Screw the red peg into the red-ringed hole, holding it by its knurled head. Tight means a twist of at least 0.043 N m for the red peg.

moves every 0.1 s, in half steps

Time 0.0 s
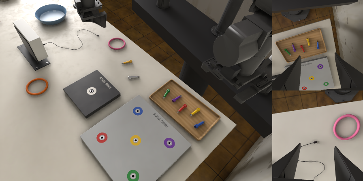C554 R468634437499600500553501415075 L572604328500600499552499415075

R500500500500500500461 L500500500500500500460
R503500494500502503500 L480486492495506511460
R508498486 L450464477485514530470
R518496470500506506500 L414432459471524553500
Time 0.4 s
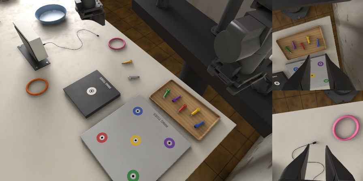C554 R469634436499600500554501416036 L570602327494600496550500414034

R528494454500506508500 L383402443459530571500
R541492437500508511500 L365382433452534581500
R554492424500508511500 L353368425446534584500
R564488411500510514500 L356366425446532582500
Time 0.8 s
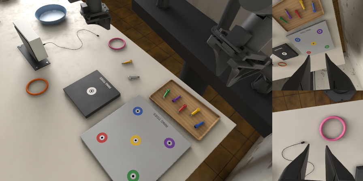C554 R476633426496600501554503416036 L553586319458588479539496408034

R570486398499510516500 L364366430446528576500
R583488391500510517500 L386384442452524564500
R596492387502510516500 L413410458463518550500
R603494385503508517500 L443440473
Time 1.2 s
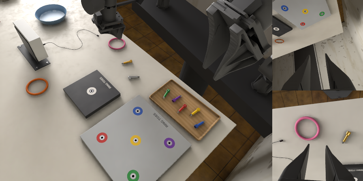C554 R488632412490599500555506417036 L540573312435569469532488406034

R604498387503508517500 L469468486486508517500
R600498394503506517500 L484486496
R593496395500506517500 L493494502497502503500
R586494397499504518500 L497496503499502501500
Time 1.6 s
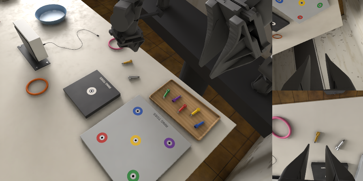C554 R504631393483598499557509418036 L537570310430563467531485406034

R582496398497504517500
R578498403497502517500
R573500410497502517500
R569502417495502517500
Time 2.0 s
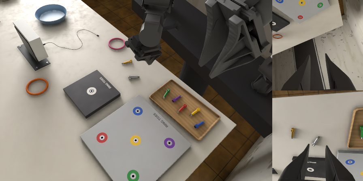C554 R519630374475597493558510419036 L537569310430563467531485406034

R567502423495502517500
R561504425493500516500
R557504427493500516500
R551506433492500514500
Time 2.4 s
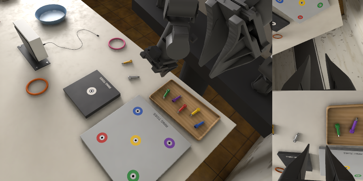C554 R529630360469594486560508420036 L537569310430563467531485406034

R546506438490500513500
R540508444490500513500
R537508444487498513500
R534508441483498512500
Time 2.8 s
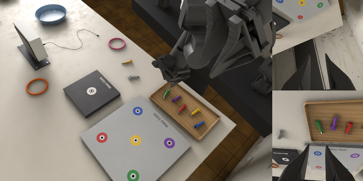C554 R537631349465591479561505421036 L537569310430563467531485406034

R532510439479498510500
R530506437475498506500
R526502436472498506500
R523500439470496505500
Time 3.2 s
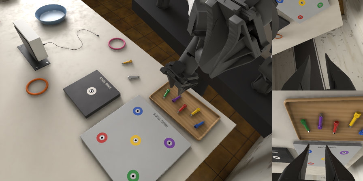C554 R542632342463588470563500423036 L537569310430563467531485406034

R519502446473496505500
R515498453475494503500
R512494456475494503500
R509496464477494503500
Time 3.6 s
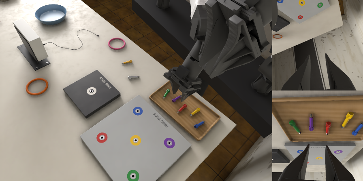C554 R545635339463585462565495424036 L537569310430563467531485406034

R508496469480494503500
R505496474480496503500
R504496479483496503500
R503496483
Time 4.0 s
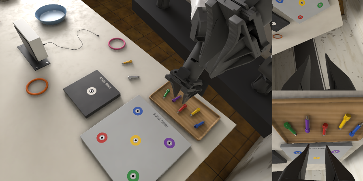C554 R546636337463582457567491426036 L537569310430563467531485406034

R501496484487496502500
R501496487489496500500
R503494491
R504494490
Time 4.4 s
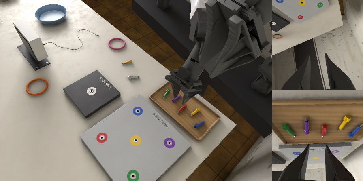C554 R546637337463581454567489427036 L537569310430563467531485406034

R506494491493498499500
hold
R503492497496498499500
hold
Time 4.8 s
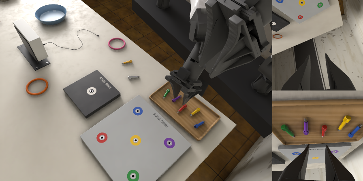C554 R546638337464581453568488427036 L537569310430563467531485406034

hold
hold
R503492494499498499500
hold
R503494497
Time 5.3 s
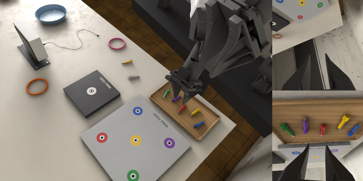C554 R546637336464580453567487427036 L537569310430563467531485406034

hold
R503500503501498499485
R504506501
R504516499504498499500
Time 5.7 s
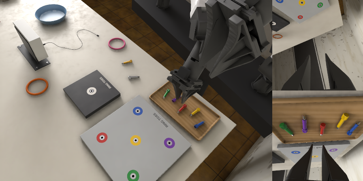C554 R546637336464580452567487427021 L537569310430563467531485406034

R506522491503496500500
R508526480499492501500
R511526477499490501500
R511526474496490501500
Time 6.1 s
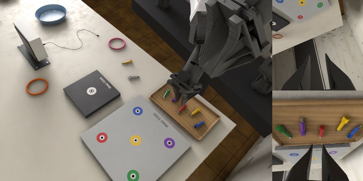C554 R547640335464580453569488428021 L537569310430563467531485406034

R511526474493490502500
R507528482494490500500
R505528489
R506524491497494500500
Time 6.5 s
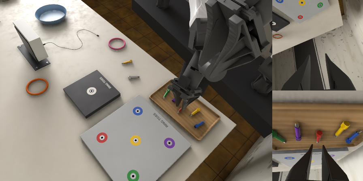C554 R547643333465579450571488431021 L537569310430563467531485406034

R506518494
R504514496500496500500
R501510499
hold
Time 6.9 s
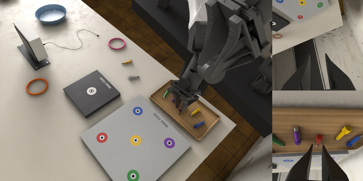C554 R548645333465579450572488431021 L537569310430563467531485406034

hold
R503504497500498500496
R500508497501498499500
R499512496
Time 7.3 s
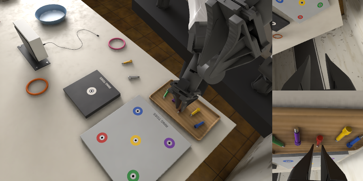C554 R547646333465579450572488432017 L537569310430563467531485406034

R498514493
R500514494
R500510494
hold
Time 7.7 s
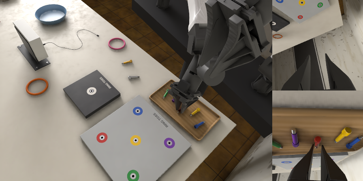C554 R547647332466579450572488432017 L537569310430563467531485406034

hold
R501508501503498500496
hold
R503508503503498500496
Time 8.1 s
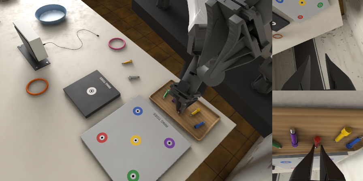C554 R547647331466579449572488432013 L537569310430563467531485406034

R501508504503498500497
R501508504503498500497
hold
R500508503501498499497
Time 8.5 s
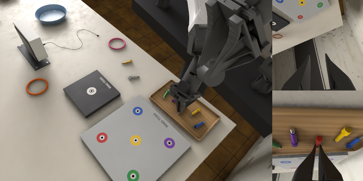C554 R547647331466579449572488432007 L537569310430563467531485406034

hold
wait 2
R509506514508506480500
R517504525515514459500
R527494535523526430500
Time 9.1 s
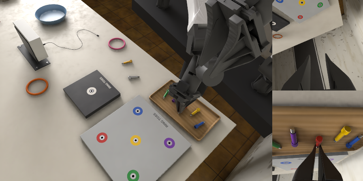C554 R547646331468581450571485431007 L537569310430563467531485406034

R539484543530536406500
R546472545535546389500
R547462543538552378500
R539450535537556372500
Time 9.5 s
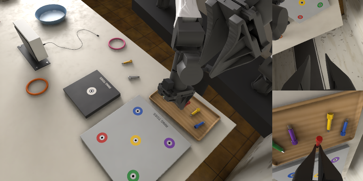C554 R548642332497591459546465419007 L537569310430563467531485406034

R526444528536558371500 L497500503
R509434520533556371500 L492510514503506500500
R493428516530556374500 L485526530504512499500
R476422516528554376500 L477544553504524496500
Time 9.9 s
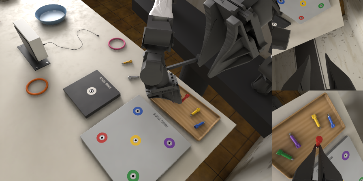C554 R546635335537586465501462407007 L536571312430564469529486405034

R462420522528550379500 L472560575504536496500
R451414522522544388500 L469570590503544494500
R442414522518540401500 L468576594504550493500
R445424525514532416500 L468578591506552494500
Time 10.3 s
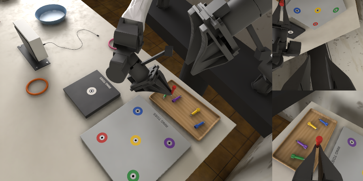C554 R538630339565567464466483407007 L534581322430569481515488402034

R452438526512524433500 L467578585507554493500
R465452522511516452500 L469576578510554493500
R476466516509510467500 L470572571510554493500
R486478512505506480500 L476566563510554496500
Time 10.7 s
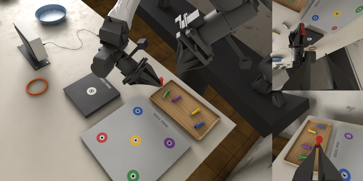C554 R530623343578548459451503413007 L530595335434575503487493401034

R494488509505504489500 L478562554511552497500
R497492506503502494500 L482554544511548497500
L484546534510542498500
L489534526510534498500
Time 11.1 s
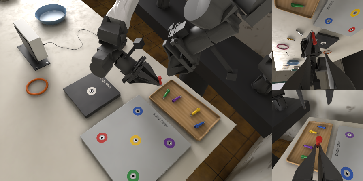C554 R529623344579546459450507414007 L529605342440577521467499406034

L496526518508528497500
L499518513
L502512507506514497500
L501506504503508497500
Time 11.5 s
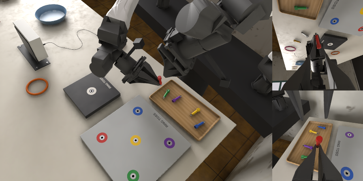C554 R529623344578546459450507414007 L528608343443577529458503409034

hold
hold
L504502501501502499500
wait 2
L494506503506500500492
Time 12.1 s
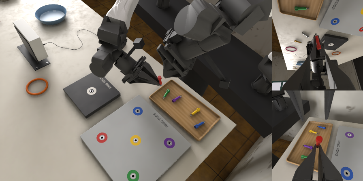C554 R529623344578546459450507414007 L528608343444577530457503410034

L486512506510498501500
L479520507514496503500
L473524508516496504500
L470526508517496505500
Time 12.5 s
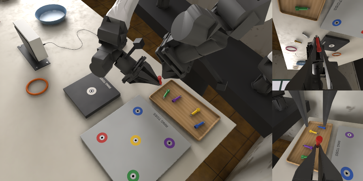C554 R529623344578546459450507414007 L527611343445577532458507410026

L472526506516496504500
L476522507516498504500
L482520507514498503500
L487516507513498501500
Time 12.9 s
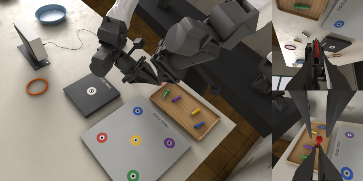C554 R529623344578546459450507414007 L524616344444575536459513410026

L490514507
L494510506
L496506504
hold
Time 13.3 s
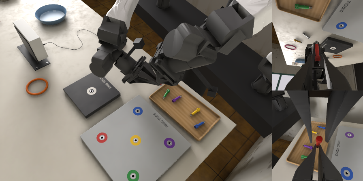C554 R529623344578546459450507414007 L524618344444574538460516410026

hold
L496500501503500500500
hold
hold
L499498501503500500495
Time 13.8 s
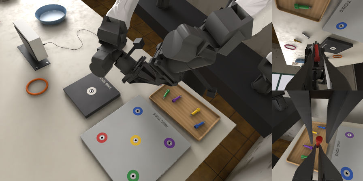C554 R529623344578546459450507414007 L523618344444574538460516410026

hold
hold
L500498503503500500495
hold
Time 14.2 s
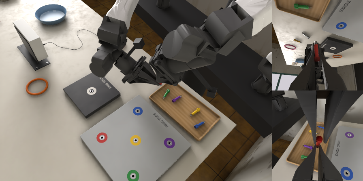C554 R529623344578546459450507414007 L523618344444574538460516410016

L499500504503500500495
hold
L499500501501500501497
hold
L499500501501498501497
L499500501500500500497
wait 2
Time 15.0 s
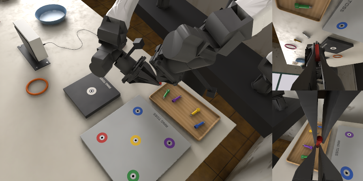C554 R529623344578546459450507414007 L523618345444573539459516410011

R503488500499500496529
hold
hold
R500490500
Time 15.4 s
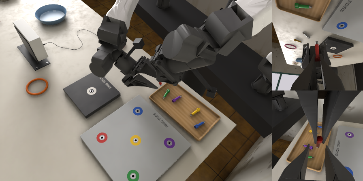C554 R529623344579546459450508414036 L523618345444573539459516410011

R499488499497500497500
R490484493492504500500
R479480488485508504500
R467476488479514505500
R455474489477520506500 L496500496500496497500
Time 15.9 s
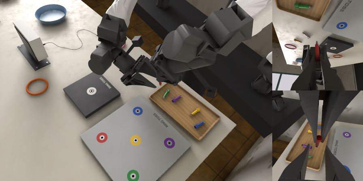C554 R526622344576546454447504415036 L523618345444573539459516410011

R443474495476526507500 L478500482496478487500
R433474497476530507500 L456502463488454475500
R419472500479530507500 L424506438481424465500
R405470500479530507500 L400510417475400459500
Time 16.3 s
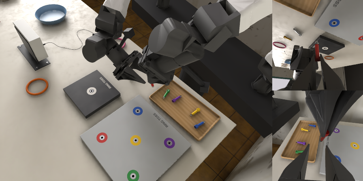C554 R517621346569543442436498423036 L514617341444579526475514404011

R388464503480528506500 L385514397471382464500
R376460508483526506500 L383518382468374472500
R363462515486522503500 L397522373467370485500
R353462519490520502500 L410528371466372498500
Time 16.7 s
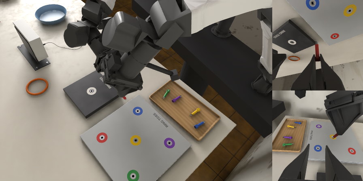C554 R498615348557541429426489434036 L493618326448585487528502404011

R352474527493518499500 L420528375466374515500
R358484532496518496500 L425526382465378530500
R369488532496516496500 L438524401464386540500
R380486529494514497500 L446522417464398546500
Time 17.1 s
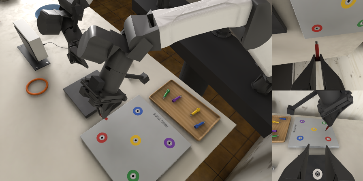C554 R474612351548538421419484443036 L482624312458575449573494431011

R401488524494512497500 L462522438467414546500
R423490520496510499500 L477520458472432540500
R447496515496506499500 L487520473479452530500
R465498510 L494518486
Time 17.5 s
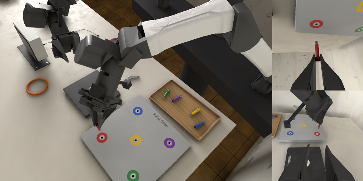C554 R461610354542537417416481449036 L479628307466564431589499455011

R479502507499502499500 L496514493492484511500
L497510497496494504500
L496506499
hold
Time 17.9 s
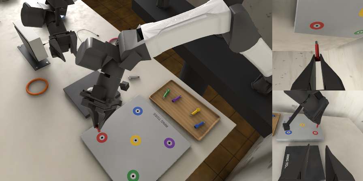C554 R458610354541537416416481450036 L479630307468561428591501460011

R503500503499498499500
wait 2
L496514499497496503500
L494524497497494503500
L494532497496492504500
